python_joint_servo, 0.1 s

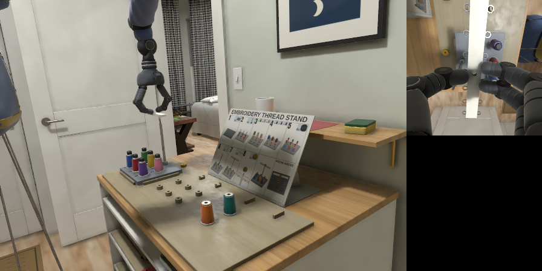R joints 107 16 -110 112 -71 10 0, 644 41 281, -1 -1 -100, -100 -8 1, 15, tips 0 -19 158, 15 18 160, -15 18 160. Torso joints 825. Camera 344 -1099 422, 40 89 -21, 90 -42 -8
arm.servo_j([1.869, 0.282, -1.923, 1.960, -1.231, 0.175, 0.007])
arm.gripper.move(0.015)
arm.move_thumb(0.000, -0.019, 0.158)
arm.move_index(0.015, 0.018, 0.160)
arm.move_middle(-0.015, 0.018, 0.160)
torso.move(0.825)

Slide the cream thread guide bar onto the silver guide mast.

arm.servo_j([1.870, 0.191, -1.925, 1.896, -1.208, 0.188, -0.094])
arm.gripper.move(0.000)
arm.move_thumb(0.000, -0.013, 0.155)
arm.move_index(0.015, 0.013, 0.158)
arm.move_middle(-0.015, 0.013, 0.158)
